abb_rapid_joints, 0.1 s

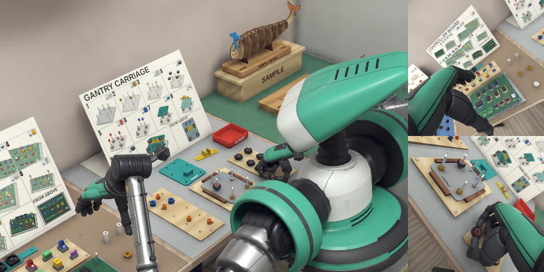R joints 59 92 -76 131 55 -36 31, 410 -274 843, 3 1 -100, 92 39 3, 11, tips 17 29 105, 18 65 107, 6 44 71, -9 40 62, -21 39 56. L joints -12 73 61 131 85 -98 25, 363 380 1115, 0 0 -100, -100 0 0, 96, tips 15 12 123, 21 -106 124, 4 -106 125, -13 -107 122, -28 -104 102. Torso joints 236. Base. Camera -591 1088 2065, 58 -61 -53, -73 -68 -1
T_ROB_R: MoveAbsJ [59.1,92.2,-75.6,131.2,54.6,-35.8,31.0], vmax, fine, tool0;
T_ROB_R: g_MoveTo 10.8;
T_ROB_R: Set_thumb [16.7,28.5,105.4];
T_ROB_R: Set_index [17.6,65.0,106.9];
T_ROB_R: Set_middle [6.2,43.8,70.7];
T_ROB_R: Set_ring [-9.4,40.3,62.4];
T_ROB_R: Set_little [-20.7,39.0,56.0];
T_ROB_L: MoveAbsJ [-12.2,72.7,61.1,130.6,84.8,-98.3,25.4], vmax, fine, tool0;
T_ROB_L: g_MoveTo 96.0;
T_ROB_L: Set_thumb [15.0,12.0,123.1];
T_ROB_L: Set_index [21.1,-105.7,124.2];
T_ROB_L: Set_middle [4.0,-106.2,125.3];
T_ROB_L: Set_ring [-12.5,-106.9,121.5];
T_ROB_L: Set_little [-28.1,-104.4,102.2];
Set_torso [236.0];
Set_base [0.0,0.0,0.0];

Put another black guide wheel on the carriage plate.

T_ROB_R: MoveAbsJ [59.0,92.1,-75.7,131.0,54.4,-35.6,31.0], vmax, fine, tool0;
T_ROB_R: g_MoveTo 7.5;
T_ROB_R: Set_thumb [17.7,30.5,105.5];
T_ROB_R: Set_index [17.5,63.4,106.4];
T_ROB_R: Set_middle [6.2,43.8,68.4];
T_ROB_R: Set_ring [-10.4,40.3,60.1];
T_ROB_R: Set_little [-20.7,40.0,54.0];
T_ROB_L: MoveAbsJ [-12.2,72.8,61.1,130.6,84.9,-98.2,25.4], vmax, fine, tool0;
Set_base [0.0,0.1,0.0];
